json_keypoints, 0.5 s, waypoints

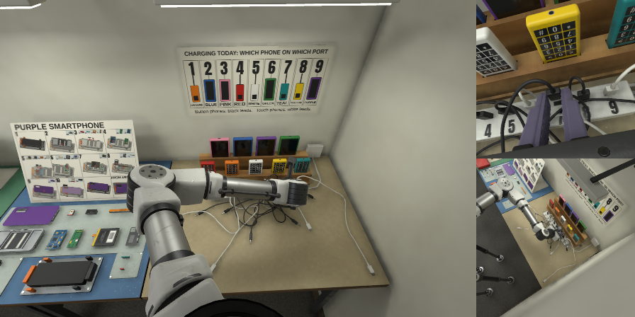R 782 -173 79, 72 1 -69, 0 -100 0, 15. Base. Head -3 44. Camera 252 -4 723, 72 -3 -69, -5 -100 0
{"arm": {"points": [694.9, -173.4, 161.4, 781.6, -155.5, 78.6, 781.7, -190.2, 78.5]}, "base": [0.0, 0.0, 0.000], "head": [-0.047, 0.767]}

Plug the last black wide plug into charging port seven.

{"arm": {"points": [697.0, -172.6, 151.7, 783.5, -162.1, 68.6, 783.6, -182.6, 68.7]}, "base": [-0.1, 0.3, 0.000]}
